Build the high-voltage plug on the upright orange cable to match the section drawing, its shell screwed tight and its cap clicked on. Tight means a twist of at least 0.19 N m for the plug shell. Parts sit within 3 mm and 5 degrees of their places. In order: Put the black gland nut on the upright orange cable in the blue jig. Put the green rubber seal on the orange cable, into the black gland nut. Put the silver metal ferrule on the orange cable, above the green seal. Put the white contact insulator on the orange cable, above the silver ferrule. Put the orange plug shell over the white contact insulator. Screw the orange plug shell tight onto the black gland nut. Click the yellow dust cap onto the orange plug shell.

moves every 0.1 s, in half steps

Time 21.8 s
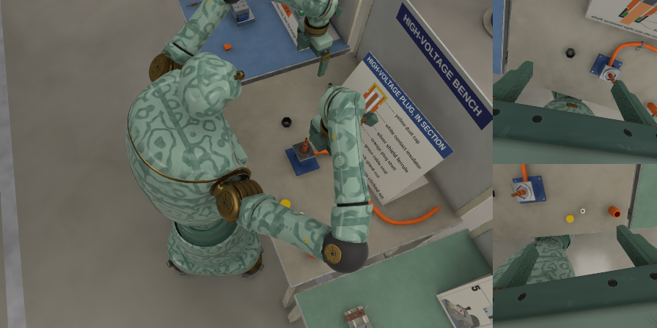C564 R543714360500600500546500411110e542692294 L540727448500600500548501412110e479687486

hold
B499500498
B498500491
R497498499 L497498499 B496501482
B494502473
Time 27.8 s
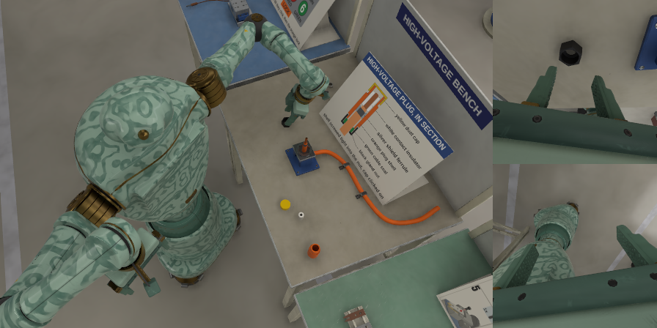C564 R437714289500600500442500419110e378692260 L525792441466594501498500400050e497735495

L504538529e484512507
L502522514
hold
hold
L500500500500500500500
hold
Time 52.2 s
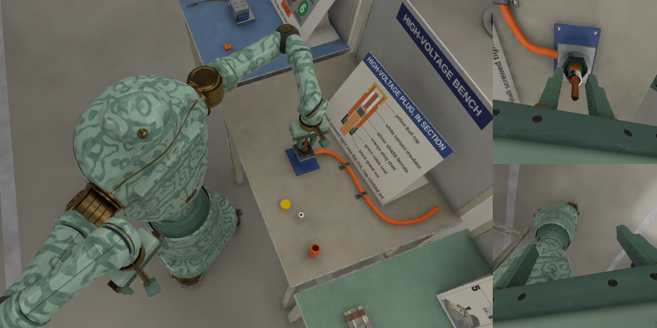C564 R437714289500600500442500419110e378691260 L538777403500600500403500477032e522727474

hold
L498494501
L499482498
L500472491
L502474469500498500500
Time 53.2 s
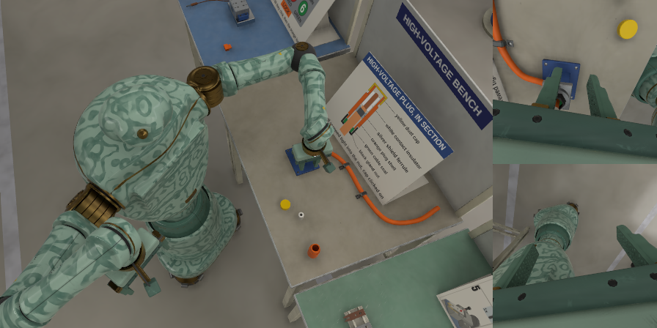C564 R437714289500600500442500419110e378691260 L538775378500600501403500474036e533726453

L490532404499496498500
L489534405497496499503
L487540405498496501500
L486542414498496501496
L488544427497496499500
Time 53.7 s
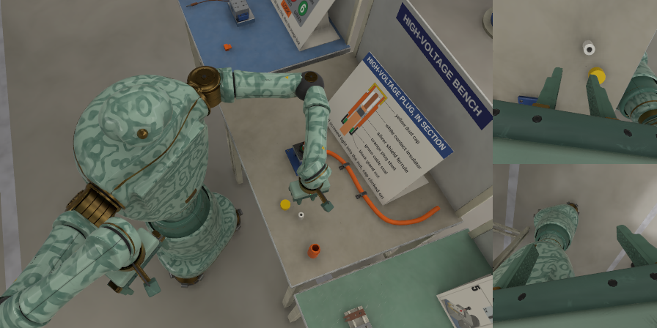C564 R437714289500600500442500419110e378691260 L535786354499600501404500470035e538731428

L490542443
L493538464499498498500
L496528482
L499516492
hold
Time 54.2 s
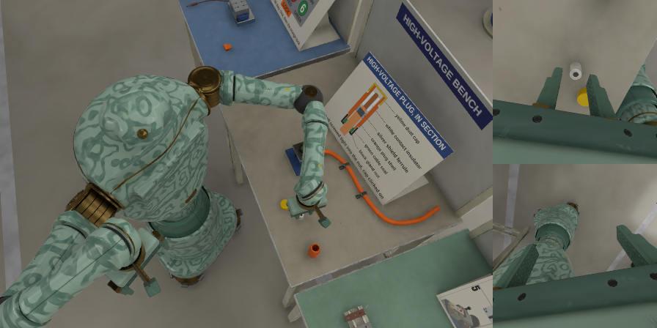C564 R437714289500600500442500419110e378691260 L534793347500600501405500469035e537735419

hold
hold
hold
L496510506
L493522510
L494532507
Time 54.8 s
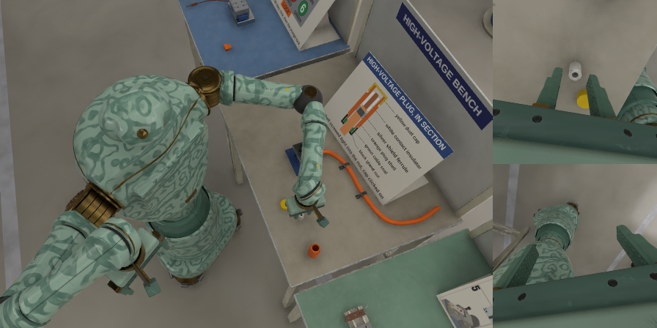C564 R437714289500600500442500419110e378691260 L533796348500600500405500469035e537737420

L497536503
L498532501
L500522500
L501510502
hold
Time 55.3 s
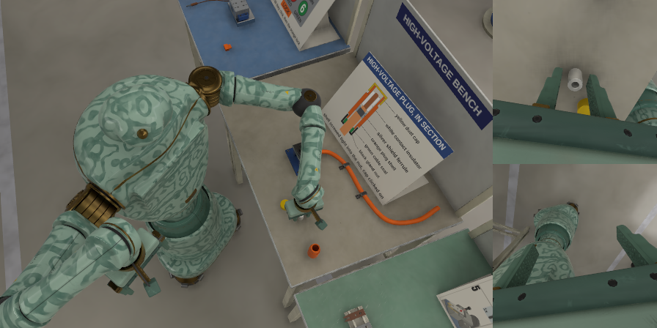C564 R437714289500600500442500419110e378691260 L533803348500600500405500469035e536741421

hold
L498498501500500500465
L498500501
hold
hold
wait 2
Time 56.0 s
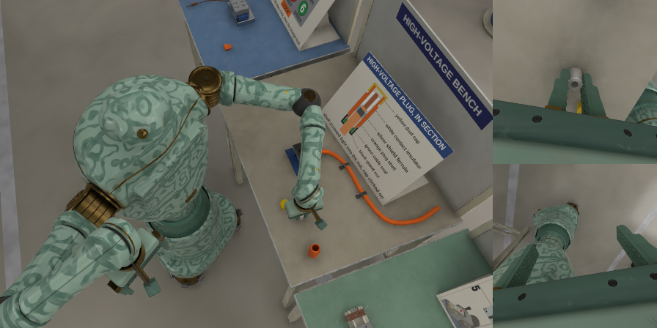C564 R437714289500600500442500419110e378691260 L533802348500600500405500469018e536741421

L500482504
L500460511
L502440530
L501430552
L505426570
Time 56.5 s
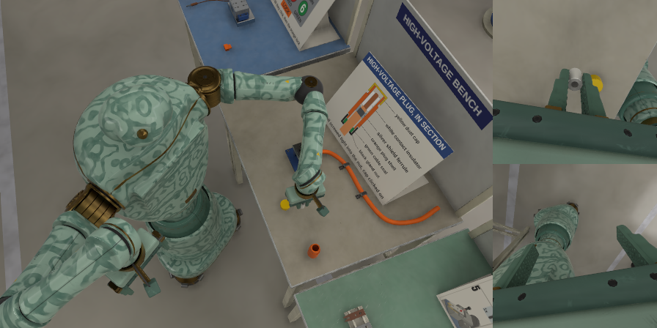C564 R437714289500600500442500419110e378691260 L533789356501600500405501469018e537734427

L506426578
L506428583501500502500
L507432585
L506436587
L506436589
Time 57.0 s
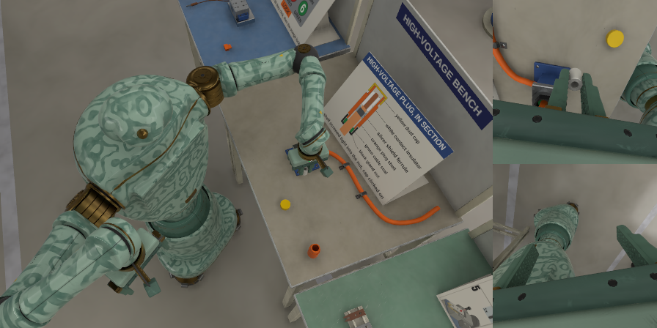C564 R437714289500600500442500419110e378691260 L535771378500600499405500469018e534724449

L507440591
L509446590
L508456584
L507470576
L505488557
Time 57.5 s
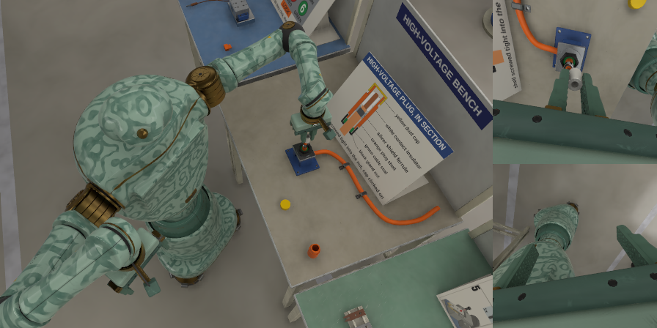C564 R437714289500600500442500419110e378691260 L537760400500600499405500469018e525720469

L503504536
L503506516
hold
hold
L498500501
L498502501
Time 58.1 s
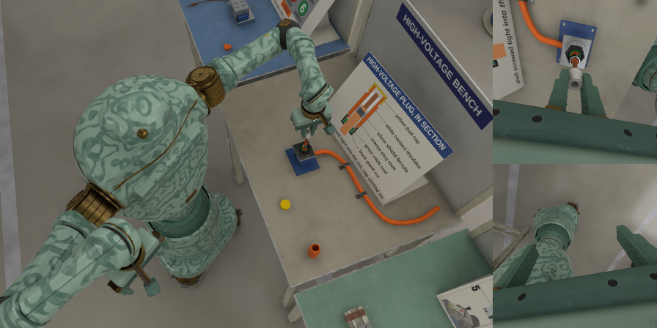C564 R437714289500600500442500419110e378691260 L538761403500600500405500469018e523721473

L500510500
L500520500
L500526500
L498528501
L498528501
